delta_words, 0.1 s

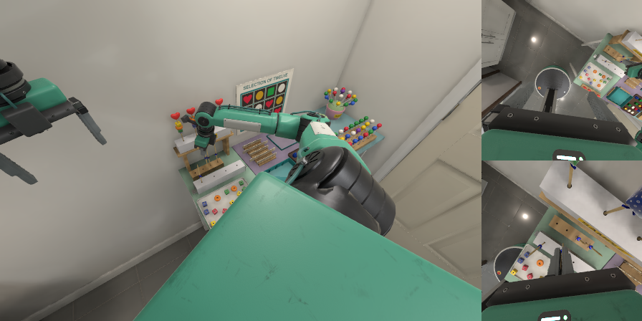R -165 588 564, -21 98 4, 22 0 98, 3. L -323 249 229, 0 100 0, 59 0 80, 110. Camera 775, 0 75 66, 100 0 0

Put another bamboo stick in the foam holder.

R right 6 near 7 ccw 10 close 3 L right 0 tipaway 0
